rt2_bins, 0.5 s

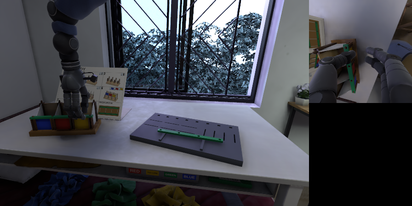R 618 -132 124, 13 4 -99, -94 -31 -14, 26, tips 0 -25 177, 15 24 178, -15 24 178. Base. Camera 147 -626 367, 89 34 -31, 36 -93 1

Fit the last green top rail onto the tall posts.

0 156 40 119 125 135 114 210 128 128 128 128 128 128 128 128 128 128 128 128
